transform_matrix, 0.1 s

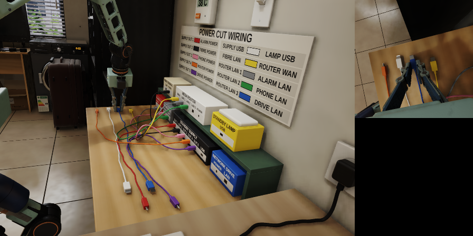R 451 388 766, 0 33 -95, 100 2 1, 15. Camera 307 -653 1129, 36 86 -36, 93 -36 8
matrix: -0.017 1.000 0.001 0.451 0.945 0.016 0.326 0.388 0.326 0.006 -0.945 0.766; gripper: 0.015

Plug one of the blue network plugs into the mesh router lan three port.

matrix: 0.008 1.000 0.009 0.451 0.945 -0.010 0.326 0.388 0.326 0.006 -0.945 0.796; gripper: 0.000
